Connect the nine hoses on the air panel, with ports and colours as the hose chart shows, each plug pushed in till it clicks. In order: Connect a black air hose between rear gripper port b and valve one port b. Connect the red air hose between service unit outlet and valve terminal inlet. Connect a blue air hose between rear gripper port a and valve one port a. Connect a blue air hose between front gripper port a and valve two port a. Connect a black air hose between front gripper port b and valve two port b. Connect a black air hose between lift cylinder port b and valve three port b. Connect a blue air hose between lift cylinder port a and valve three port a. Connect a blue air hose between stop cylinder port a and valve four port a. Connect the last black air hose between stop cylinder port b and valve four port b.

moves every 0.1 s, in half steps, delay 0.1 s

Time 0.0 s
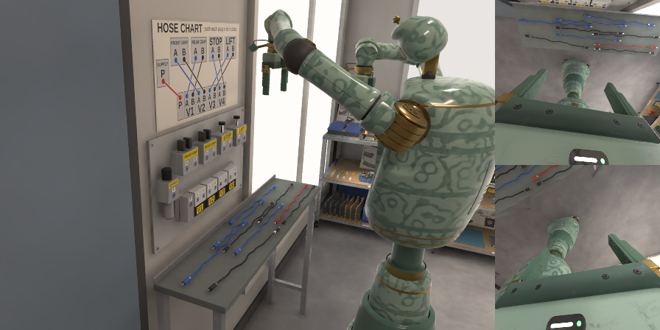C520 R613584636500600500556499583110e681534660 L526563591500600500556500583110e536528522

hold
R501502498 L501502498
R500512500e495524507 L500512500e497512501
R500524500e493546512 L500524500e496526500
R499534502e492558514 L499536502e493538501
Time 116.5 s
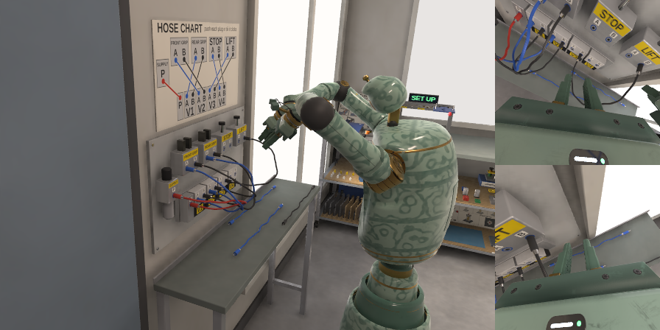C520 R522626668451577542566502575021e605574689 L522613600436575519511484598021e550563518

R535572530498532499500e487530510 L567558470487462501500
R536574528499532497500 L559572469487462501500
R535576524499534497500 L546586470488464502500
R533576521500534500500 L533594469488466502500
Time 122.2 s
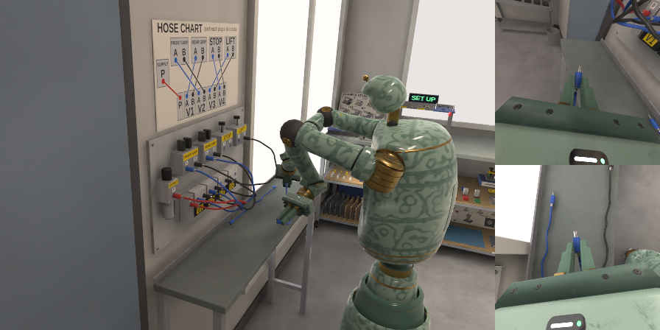C520 R552679675502579561599507487012e592602688 L537672570434539436431502572012e542593575

R490422493502468501500 L535410530491522492500
R482414486502468501500 L520404535496522489500
R477414477503468499500 L508402536498524488500
R471410470503468499500 L498402534499526487500e532408440
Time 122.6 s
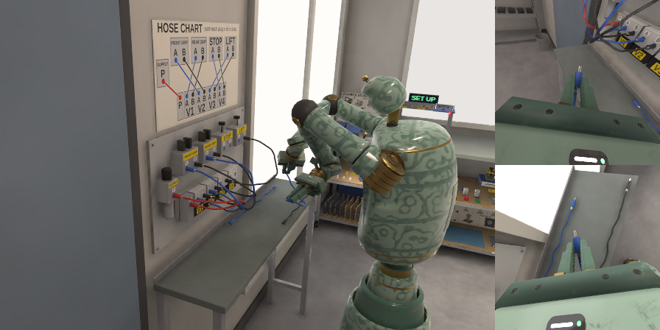C520 R549662673487578561599508512012e597589690 L543653577426541447445510583012e551577576

R468408469503466499500 L493406532502526486500
R464408467503464499500 L487410529503528484500
R460406466504464500500e517458486 L484412528503530484500
R457408464504464500500 L477420523502530486500
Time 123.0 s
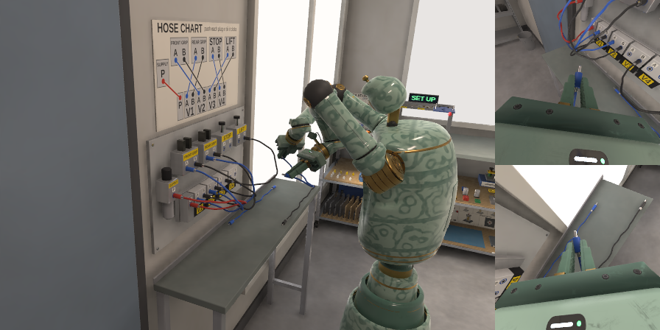C520 R541642666472577557593506537012e601577686 L541633584422551463465514593012e558558560

R454410465503464499500 L471428518504532486500
R454416465502466501500 L465438515506532485500
R455422463502466501500 L461446514506534485500e481514398
R452438460504468500500 L458458512506534487500e467534405
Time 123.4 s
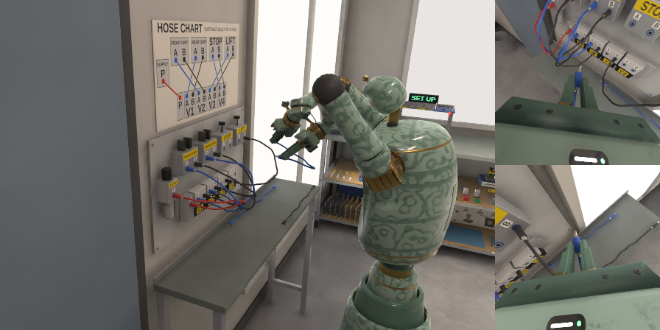C520 R531623659459576550580504560012e604569682 L534618588423561484490513599012e560551538

R449454456503468499500 L457470510507534488500e471540416
R445474455502468501500 L452484510507532488500e474544424
R444490454502468501500 L452496510506532485500
R441514451501468498500 L450514511506532485500
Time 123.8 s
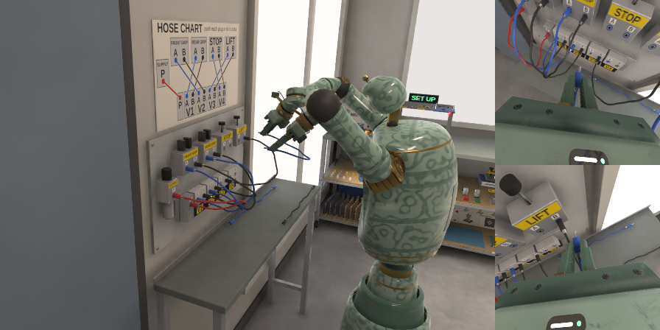C520 R518615648448576539561501579012e600569675 L523613591429570508519508598012e552562516

R437530449501470498500 L445528511506532485500
R444538458501474498500 L446548514506528487500
R457534468500480500500 L447562516504522491500
R475522483500488500500 L447574521502512494500
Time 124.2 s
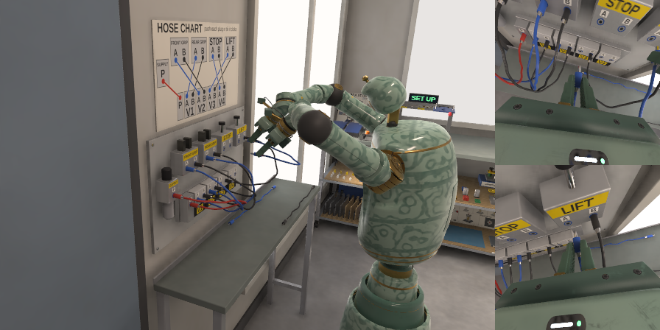C520 R507621640443577530546499589012e594575671 L512621593439576523538502593012e547572509

R490510493500494500500 L449582524502506496500
L448586525
L448586525
L450582524
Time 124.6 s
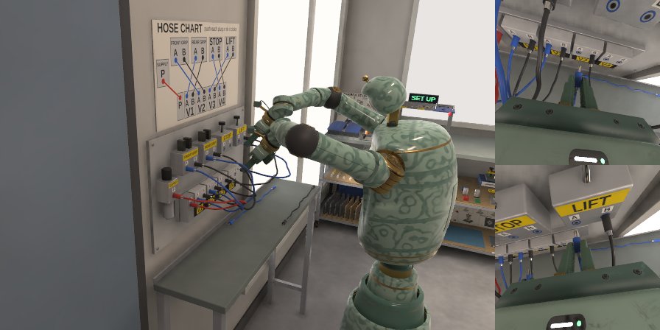C520 R504623638442577527542499591012e592578669 L499641599442577526542500591012e538585514

L458572521
R503500499 L466558518
L474546515
L484532511
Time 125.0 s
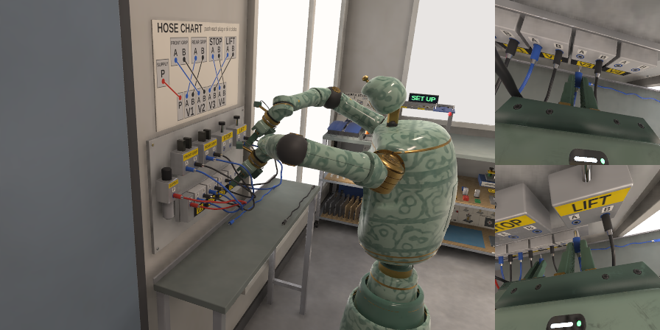C520 R504623638442577527542500591012e592578669 L491653602442577526542500591012e535591519

L491518505
hold
hold
L502500501
hold
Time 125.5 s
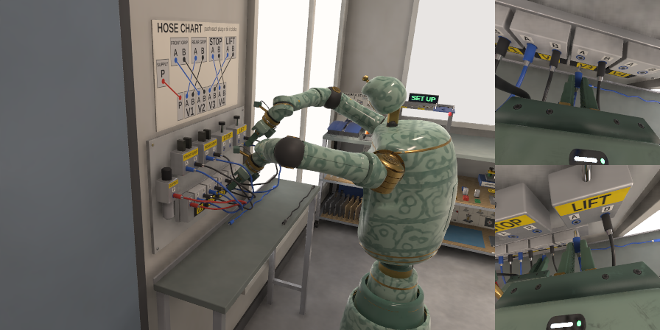C520 R504623638442577527542500591012e592578669 L489657603442577527542500591012e534594521

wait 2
R500494504 L499492497
R501488509 L497488497502500501500
R501488507 L496488498
R499490506 L496490500
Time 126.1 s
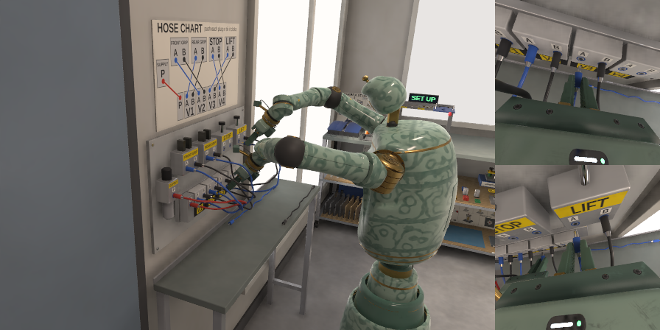C520 R504622639442577527542500591012e592578670 L489656603441576527542500591012e534594520

R495494507 L493494501
R493498506 L489496504499502502500
R489500504 L489498506
R487498505 L487498505
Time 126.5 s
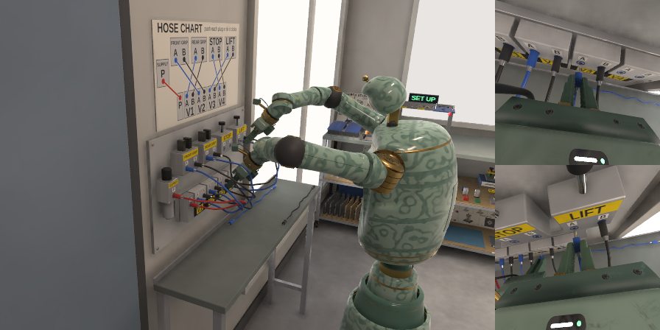C520 R503621640442577527542500591012e592577670 L487654603441576527542500591012e534593520

R486500507499498502500 L486498507
R487500505 L488500508
R489498506 L489500506500500500500
hold
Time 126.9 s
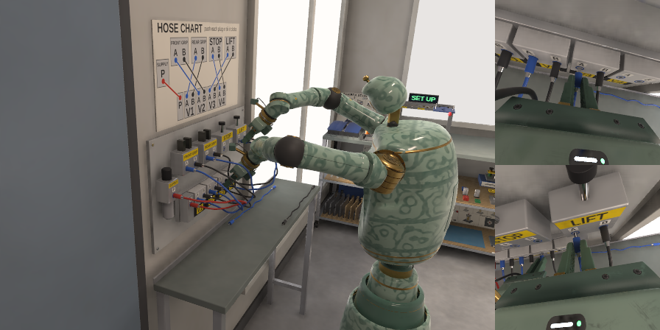C520 R501621641442577526541500591012e592579669 L485654604441576527542500591012e533594522

hold
hold
R491500505502500505500 L491500505501500503500
R486500507 L486502507502500505500
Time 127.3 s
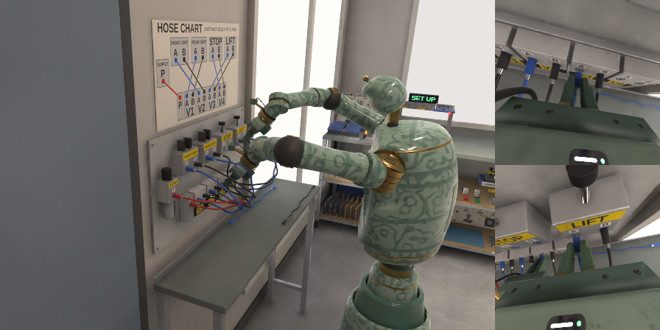C520 R500621642442577527542500591012e591579669 L484654605441576527542500591012e533594522

R483498508500500500500 L483500508500502500500
R482498507498500495500 L483500508497502492500
R478498510 L478500510499502497500
R473500512501500507500 L475502513502502505500
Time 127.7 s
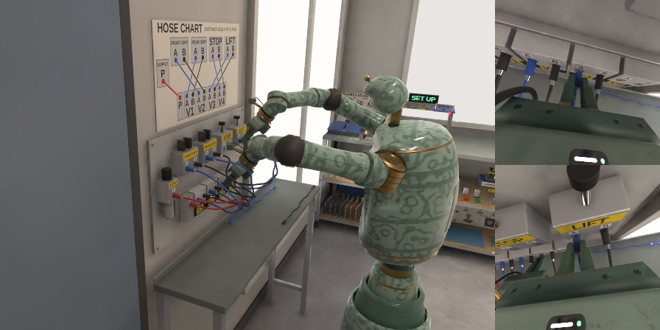C520 R500621642445579526542500591012e590580667 L484654605443578526542500591012e533594524

R468502514 L470502513
R468502514 L472502514
R470502513502498505500
L472502514502500505500
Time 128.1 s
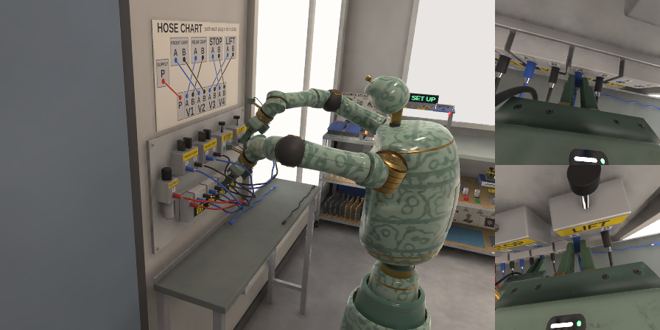C520 R499621642444578526542500591012e590581666 L483654605443578526542500591012e533594525

hold
hold
R483500508 L483500508
R495498502 L497498503
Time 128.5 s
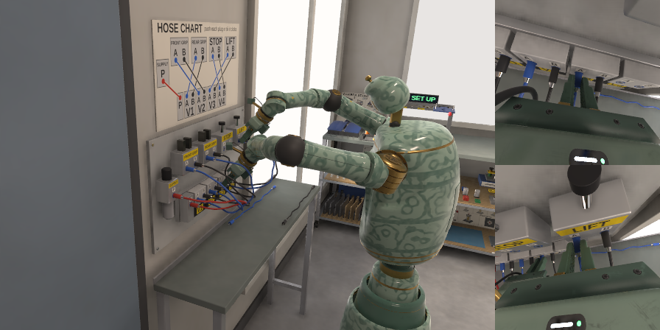C520 R499621642444578527542500591012e590581666 L483654605442577526541500591012e533594525

R502498501 L503498499
R505498498 L505498498
L505498498
hold
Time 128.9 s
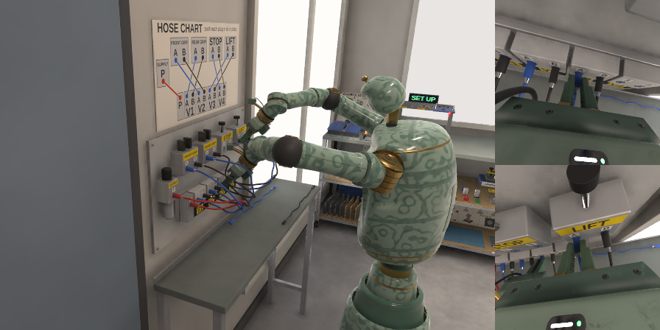C520 R499621642442577527542500591012e591579669 L483654605441576527542500591012e533594523

hold
R504498500500500500512 L504498500500500500512
hold
hold
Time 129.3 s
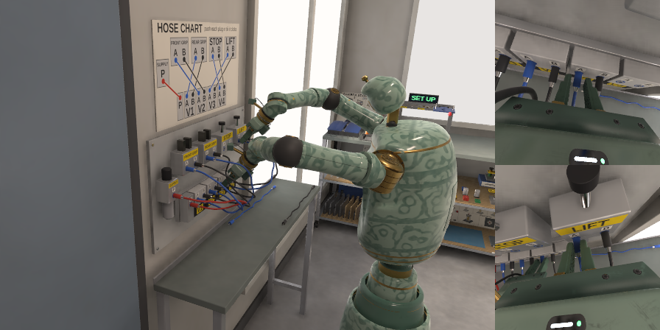C520 R499621642442577527542500591024e591579669 L483654605441576527542500591024e533594523

R500498500 L500498500
hold
hold
hold
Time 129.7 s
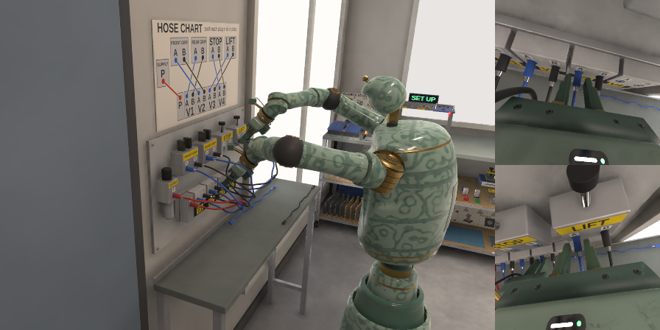C520 R499621642442577527542500591024e591579669 L483654605441576527542500591024e533594523

hold
R508490497 L508492497
R516482494 L517480492
R521478492 L528462486
R522478490 L538446482498502499500
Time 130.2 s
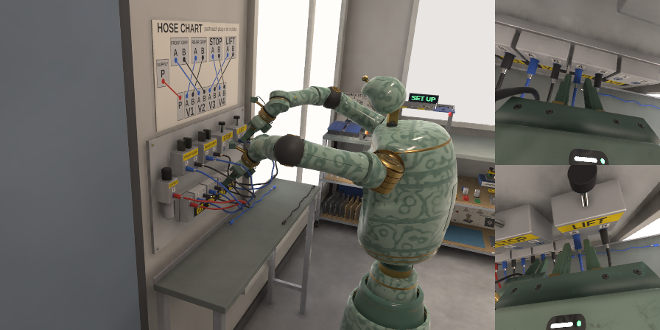C520 R501619641441577527542500591024e592578669 L486651604441576527542500591024e534593521

R516484494 L545434480
R508492497 L549428477
L549426477
R502498501 L549424477
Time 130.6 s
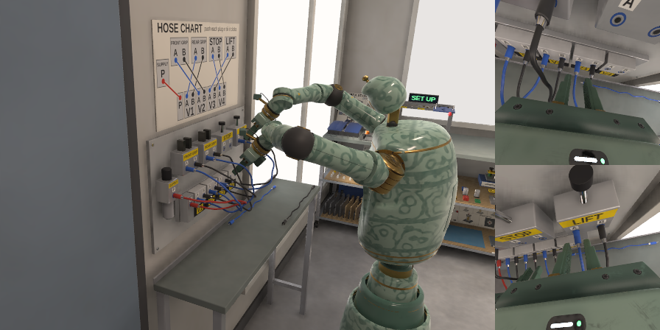C520 R504616640441577526542500591024e594575669 L495637600441576527542500591024e538585515

R505494509502504501500 L554428480500498500500
R510488517502506501500 L564434484498494499500e530454487
R517480531500512500500 L576446489498490499500e530448502
R525480548497520501500 L589458497498486499500
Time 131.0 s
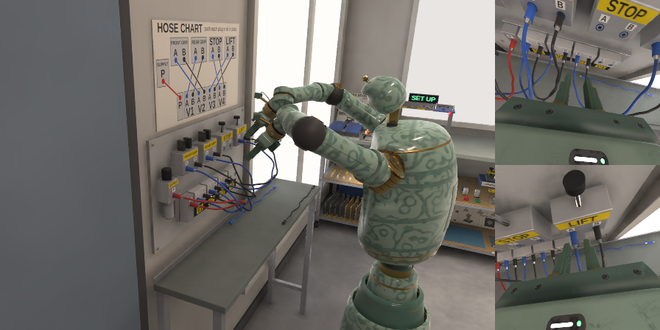C520 R505614643442576529545500589024e595574670 L507622596440576526540500592024e544577510

R532488562499526502500e520490530 L597476502498482499500
R535502570499528502500 L599494508498478499500
R535520576498530499500 L595518512496476500500
R536534579498534499500 L591538517496474500500
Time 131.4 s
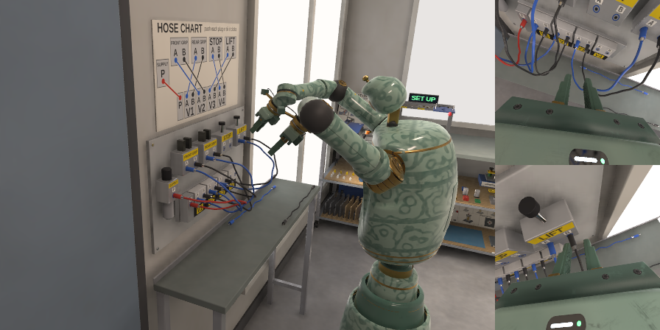C520 R512613656448576539561502579024e599572676 L528618596437576516526501596024e549566516

R537548577500534500500 L578560521498476499500
R536558572500532500500 L564574523498476499500
R534564569498532499500 L548586525498478499500
R532568566498532499500 L536592527500478500500
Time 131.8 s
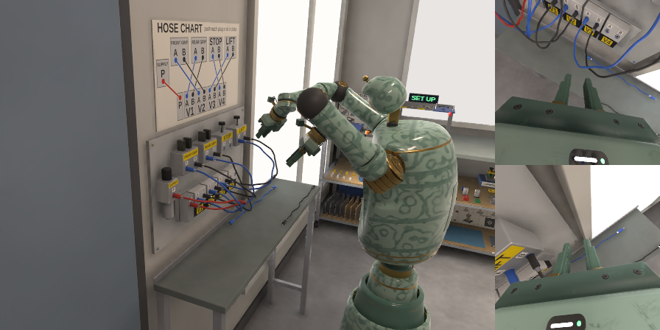C520 R520624673458576550578503562024e602573684 L543632601435576503508503600024e549561537

R531572564498534499500 L520594528500480500500
R529574560500534500500 L506594531502480501503
R526576555500534500500 L492594534503480503500
R527576553500534500500 L479592534503480503508
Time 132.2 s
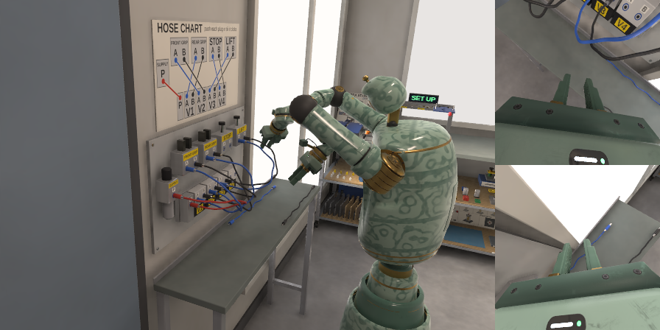C520 R526641686472577558591503540024e602580690 L546653608434575492491503600027e547570561

R525576552500532500500e490548518 L466588533503482503500e485576555
R523576547500532500500 L455582533505482504500
R522576544499532502500 L445578533505482504500
R522574544501532503500 L436572531506482502500
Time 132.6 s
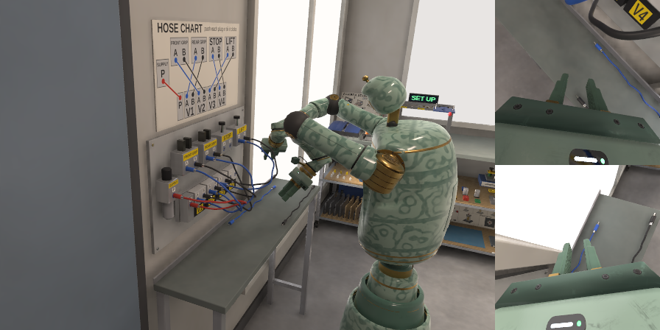C520 R532660699488577563599504513024e600592694 L537674616433573482475500597035e544590576

R522574544501532503500 L427564527506482502500
R523574543500530500500 L418556524506482502500
R522574540500530500500 L411548520506484501500
R520570539501530503500 L407540514509484499500
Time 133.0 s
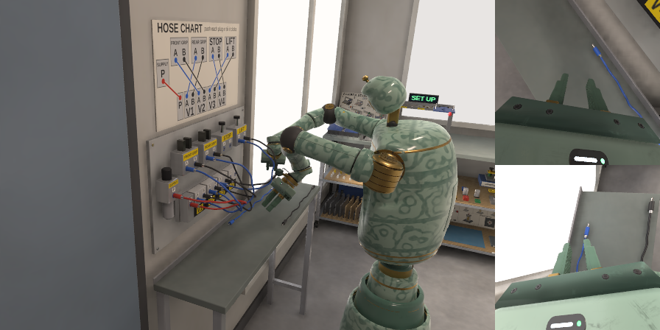C520 R537674707501577564600505493024e598600695 L522686621435572476463497593035e543600579

R518566538501528503500 L404532506510486498500
R515560535501526503500 L408524502510488498500
R511552531501522503500 L418516499507490499500
R509542525499518502500 L432508497507492499500
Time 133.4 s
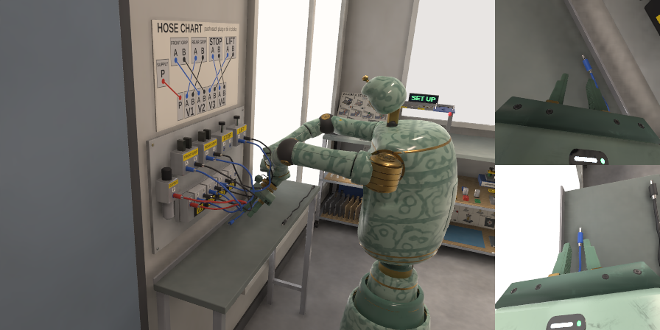C520 R540689715514576563596506472024e596611694 L503693622439575473452492588035e541611577

R505526518499512502500 L452502495505494498500
R502514510502506501500 L469500496
R503506503502502501500 L486500496502500501500
R502500501 L496498498502500501500
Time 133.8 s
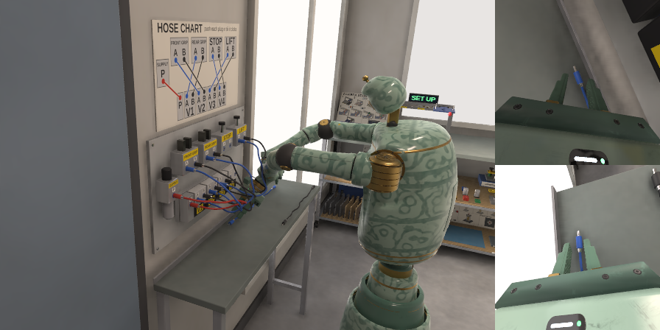C520 R541694719518576562593507464024e595618693 L494694622441576473449491585035e540615576

hold
hold
hold
R501506503 L493506497
R503512508498500499500 L486514496
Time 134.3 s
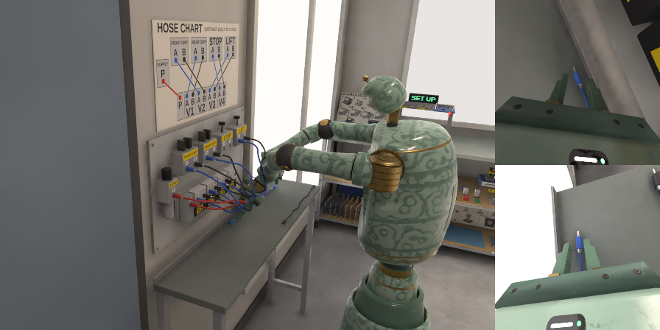C520 R541694719518576562593507464024e595618693 L494694622441576473449490585035e540615576

R502514510 L486516496500502500500
R502512510 L490514498
R501508507 L493514497
R502508505499500502500 L499516497
